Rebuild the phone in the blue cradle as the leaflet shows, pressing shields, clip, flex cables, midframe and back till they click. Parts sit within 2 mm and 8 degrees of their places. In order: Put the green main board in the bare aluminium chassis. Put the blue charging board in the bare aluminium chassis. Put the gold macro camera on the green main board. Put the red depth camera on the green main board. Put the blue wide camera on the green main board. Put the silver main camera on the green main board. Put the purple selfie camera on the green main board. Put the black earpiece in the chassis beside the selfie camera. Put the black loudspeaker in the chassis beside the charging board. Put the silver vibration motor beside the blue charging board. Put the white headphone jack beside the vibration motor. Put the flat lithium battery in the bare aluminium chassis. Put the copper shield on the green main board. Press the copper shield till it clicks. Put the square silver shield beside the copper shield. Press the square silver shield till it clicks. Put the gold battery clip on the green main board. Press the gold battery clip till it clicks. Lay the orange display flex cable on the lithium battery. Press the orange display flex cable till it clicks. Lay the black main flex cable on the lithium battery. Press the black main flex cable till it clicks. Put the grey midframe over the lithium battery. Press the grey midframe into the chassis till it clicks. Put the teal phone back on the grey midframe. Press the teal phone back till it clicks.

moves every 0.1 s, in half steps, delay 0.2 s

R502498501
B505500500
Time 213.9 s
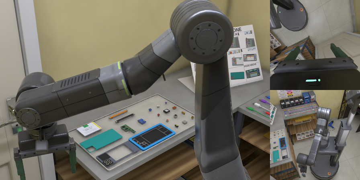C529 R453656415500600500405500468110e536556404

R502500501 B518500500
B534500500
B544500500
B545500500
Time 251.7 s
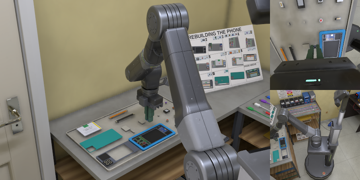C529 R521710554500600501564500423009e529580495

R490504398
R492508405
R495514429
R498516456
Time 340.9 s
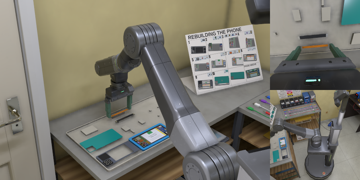C529 R492712577499600500423500436102e515597504

R577494423
R577500423
R578502421
R575504422
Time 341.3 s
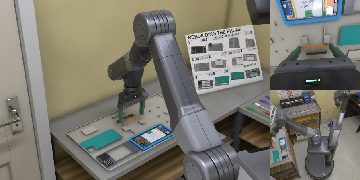C529 R508711561499600500423500436102e523584497

R570508429
R551514447499500497500
R531516469
R512510485
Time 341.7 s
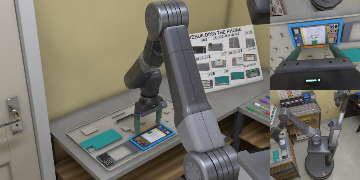C529 R524713545499600500423500436102e530578492

hold
hold
R501498498
hold
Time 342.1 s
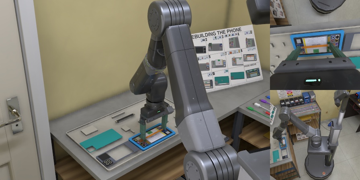C529 R526715542500600500423500436102e530578492

hold
R501502498
R499506497
hold
R501502498500500500506
hold
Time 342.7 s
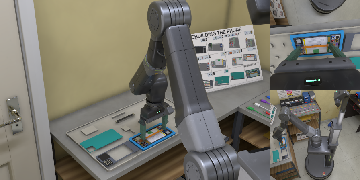C529 R526715542500600500423500436102e530579493

hold
hold
hold
hold
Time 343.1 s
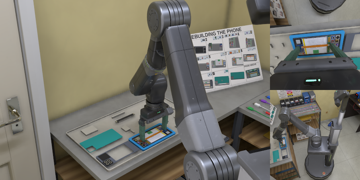C529 R526716542500600500423500436108e530579493

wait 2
R501494498
R499490497
R494490493
R487492489502500501460
R474494477503500499460
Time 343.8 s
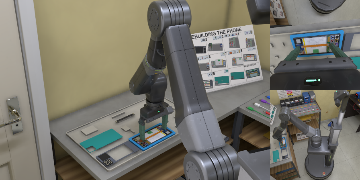C529 R526714542500600500423500436108e530578492

R463498469503500499460
R467502474501498498460
R480506484501498498470
hold
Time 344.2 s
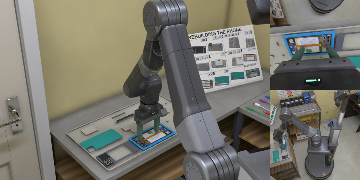C529 R519714537501600501423502436068e526577488

R500502496
R501504498
R501508498
R501510498
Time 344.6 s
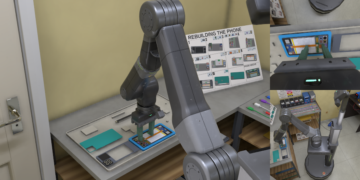C529 R518715536502600501424502435046e524577488

R501510498
R501514498
R501520498
R501524498
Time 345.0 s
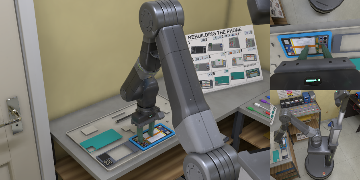C529 R518716536501600502424502435046e524578489

R501528498
hold
hold
hold
R501514498
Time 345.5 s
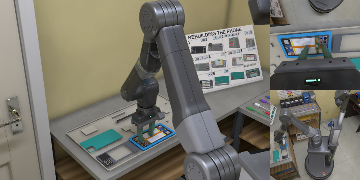C529 R518716536501600501424501435047e524578489

R501500498
R501494498
R500488500
R496482511
R485480527500502500540
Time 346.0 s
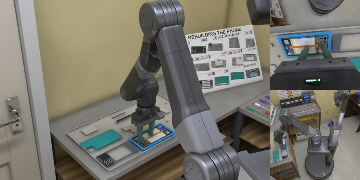C529 R518715536501600501424502435046e524577488

R471482553499502502540
R456488575499502502540
R451494588499502502540
R448498591500502500540
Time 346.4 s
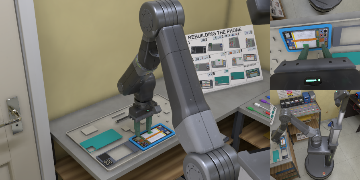C529 R513712545501600501423501436057e523580491

R450500590500502500523
R452502585499502502500
R465506562
R479510537
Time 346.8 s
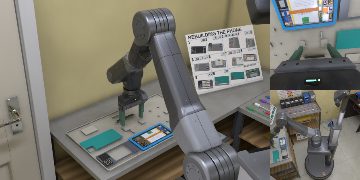C529 R501712565501600500422500437090e518591501

R490504515
hold
hold
hold
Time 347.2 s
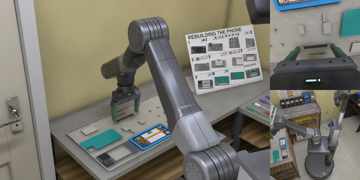C529 R497713572500600500422500438110e516595503

R503500499
hold
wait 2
R499506497500498500500
R498512499500494500500
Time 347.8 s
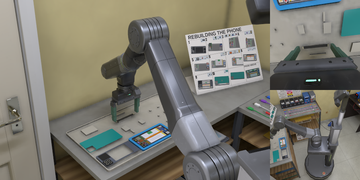C529 R497713572500600500422500438110e516595503

R500512500
R501508498
hold
hold
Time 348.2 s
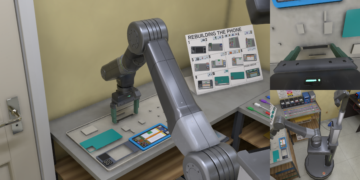C529 R497716572500600500423500436110e516597504

R501498498502500501491
hold
R501498498500500500500
hold
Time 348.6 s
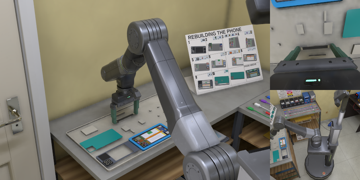C529 R497716572500600500423500436102e516596504

hold
hold
R503494499
R503488497
R511482489
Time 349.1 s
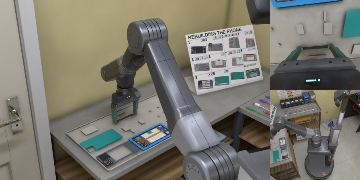C529 R497716572500600500423500436103e516596504

R521480478
R542482458
R561488438
R570492429
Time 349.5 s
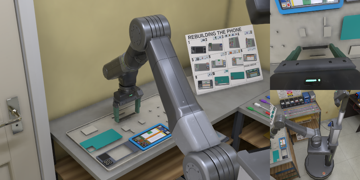C529 R502712567500600500423500436103e519591501

R573496427
R571504427
R567508432
R549514450
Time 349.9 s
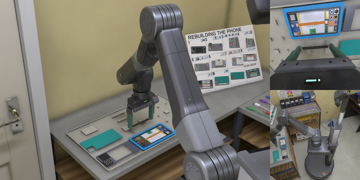C529 R517712552500600500423500436103e527581494

R529516470
R512512485
hold
hold
